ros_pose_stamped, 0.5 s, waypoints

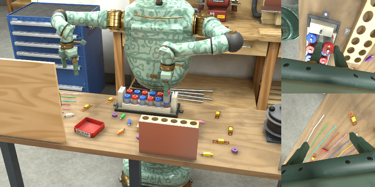R 348 -411 178, 0 0 -100, 62 78 0, 110. L 390 98 123, 0 0 -100, 100 0 0, 31. Base. Camera 1828 294 917, -85 -19 -49, -21 98 -1
right_pose: {position: {x: 0.3482, y: -0.4110, z: 0.1778}, orientation: {x: -0.328, y: -0.945, z: -0.001, w: 0.001}}
right_gripper: {position: 0.1100}
left_pose: {position: {x: 0.3898, y: 0.0984, z: 0.1231}, orientation: {x: -0.708, y: -0.706, z: -0.001, w: 0.001}}
left_gripper: {position: 0.0312}
base: {forward: 0.0000, left: 0.0000, turn_left: 0.000}

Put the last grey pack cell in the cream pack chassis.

right_pose: {position: {x: 0.3483, y: -0.4111, z: 0.1776}, orientation: {x: -0.328, y: -0.945, z: -0.001, w: 0.002}}
left_pose: {position: {x: 0.3904, y: 0.0982, z: 0.0949}, orientation: {x: -0.708, y: -0.706, z: -0.004, w: -0.002}}
left_gripper: {position: 0.0003}
